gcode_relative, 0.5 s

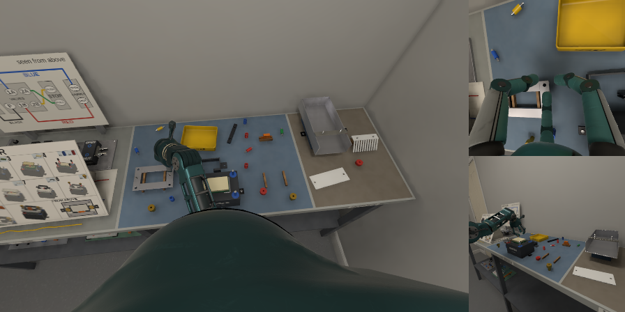R 554 156 946, 44 13 -89, -56 -73 -39, 31, tips 0 -25 152, 20 12 152, -20 11 152. Base. Camera 97 -11 1648, 51 -8 -86, -16 -99 0

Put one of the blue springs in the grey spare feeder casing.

G91 G1 X-114.8 Y18.4 Z-19.5 A-8.0 B21.5 C6.4 S31.3
M100 (index) 0.7 0.7 1.3
M100 (middle) -1.0 0.6 1.3
